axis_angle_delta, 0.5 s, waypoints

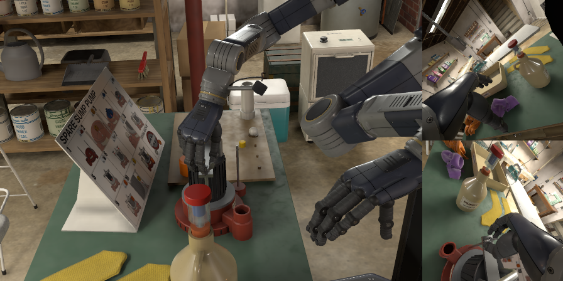R 537 41 202, 0 -1 -100, 71 70 -1, 16, tips 22 33 124, 24 65 126, 4 62 124, -10 40 66, -22 39 60. L 390 428 311, 26 8 -96, -96 1 -26, 96, tips 15 12 123, 21 -106 124, 4 -106 125, -13 -107 122, -28 -104 102. Base. Camera 669 916 789, -14 -85 -51, -98 19 -5

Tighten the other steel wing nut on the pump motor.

right position: -0.1 -0.1 0.3; rotation: 0.01 0.00 1.00 30.6; gripper: 0.0; thumb: 1.0 1.0 -0.4; index: 0.0 0.2 0.0; middle: -0.1 -0.7 -0.5; ring: 0.0 0.0 0.1; little: 0.1 0.0 0.0
left position: 0.0 0.0 0.0
base: 0.0 0.0 0.0
